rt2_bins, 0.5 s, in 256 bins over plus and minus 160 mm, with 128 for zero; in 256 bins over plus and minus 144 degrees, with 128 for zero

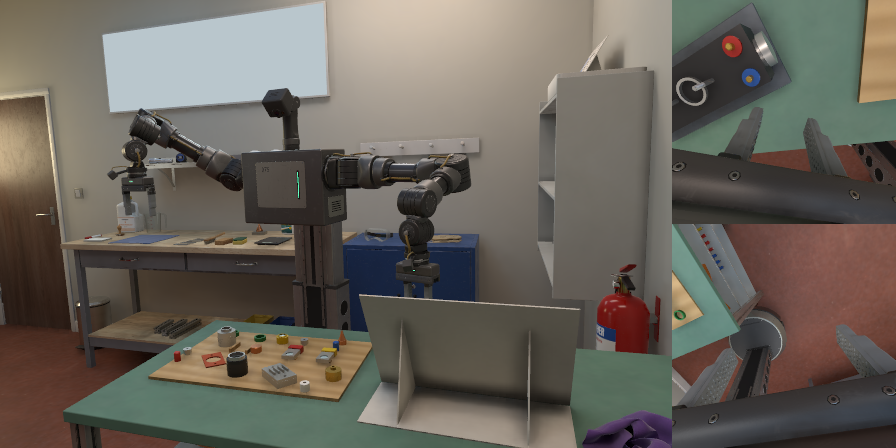R 454 -364 391, 0 0 -100, 0 -100 0, 110. L 363 598 140, 1 1 -100, -18 -98 -1, 46. Base. Camera 1616 1050 557, -87 -48 -14, -48 88 -4

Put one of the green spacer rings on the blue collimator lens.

0 128 128 128 128 128 128 0 149 27 120 128 128 135 140 128 128 128
